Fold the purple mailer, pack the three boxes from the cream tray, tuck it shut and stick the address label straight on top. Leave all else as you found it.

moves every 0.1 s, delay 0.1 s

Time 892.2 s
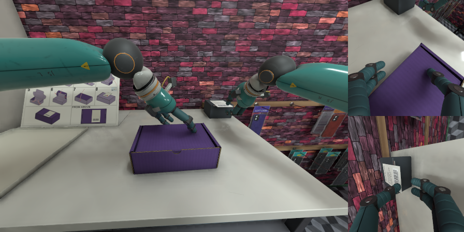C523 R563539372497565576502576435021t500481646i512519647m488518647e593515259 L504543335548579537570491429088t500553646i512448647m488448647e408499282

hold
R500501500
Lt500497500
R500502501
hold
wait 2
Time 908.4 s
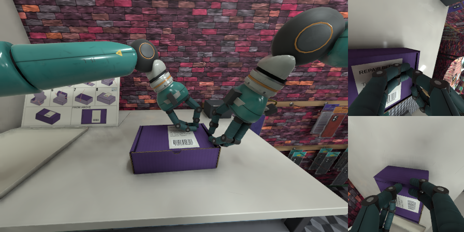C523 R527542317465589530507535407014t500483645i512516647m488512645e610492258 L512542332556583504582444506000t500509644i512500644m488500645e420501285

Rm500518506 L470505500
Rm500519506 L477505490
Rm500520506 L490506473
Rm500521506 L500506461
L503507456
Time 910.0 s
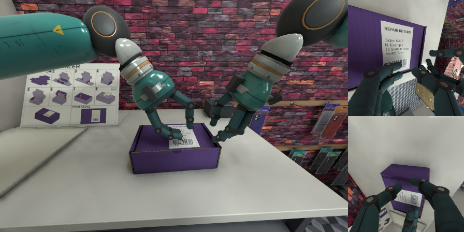C523 R528532317466589530507535406027t500483645i512516646m488537652e611486259 L504532313556583505583444506030t500526646i512477647m488480647e403497280

R513483488m500481495 L455486487504499509500
R514483486500500498500 L451488487505499510500i500500499m500498500
R515484486499500498500 L451488487505500510500t500499500
R515484486499501498500 L452488487505500510500
R513487488 L457489488504499509500i500501500
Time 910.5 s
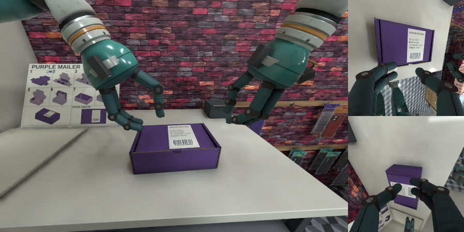C523 R535522310470590531507534406017t500483645i512516646m488517647e617479254 L479523308542590514591458502037t500528646i512473646m488474647e385486272

R510490491500500499500m500499500 L466492491503499507500t500499500
R506495494500500499500 L480496495502500505500
R503499498 L492499498
hold
hold
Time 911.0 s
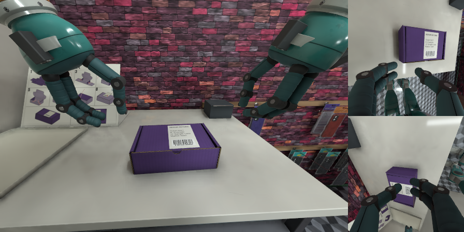C523 R539518307472591531507535406017t500483645i512516646m488516647e620476251 L466520304533592519594466501036t500527646i512474646m488474647e379481267

hold
hold
L500502500
R500501499
hold
hold
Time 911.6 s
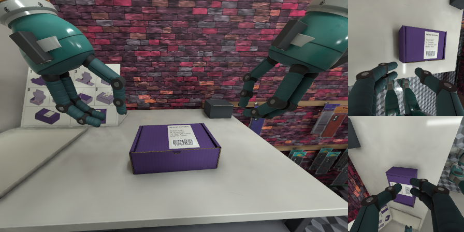C523 R539518306472591531507535406016t500483645i512516646m488516647e620476251 L466520305533592519594466501036t500527646i512474646m488474647e379481267

hold
hold
hold
hold
hold
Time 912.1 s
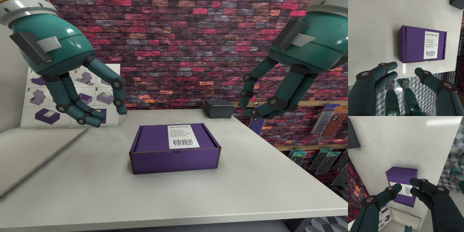C523 R539518307472591531507534406016t500483645i512516646m488516647e620477251 L466520305533592519594466501036t500527646i512474646m488474647e379481267

hold
hold
hold
hold
hold
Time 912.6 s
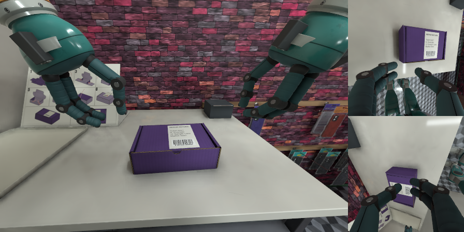C523 R539518307472591531507534406016t500483645i512516646m488516647e620477251 L466520305533592519594466501036t500527646i512474646m488474647e379481267

done
